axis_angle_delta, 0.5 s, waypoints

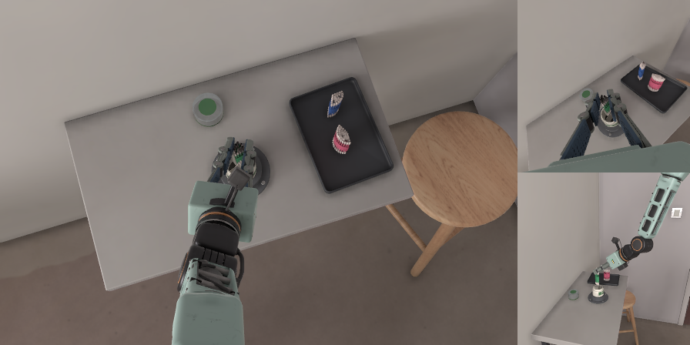R 582 154 166, 77 16 -62, 22 -98 2, 19. Camera 319 16 1226, 22 9 -97, 35 -94 0

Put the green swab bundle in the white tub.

position: -1.1 1.2 -1.1; rotation: 0.00 -0.01 1.00 5.6; gripper: 1.4
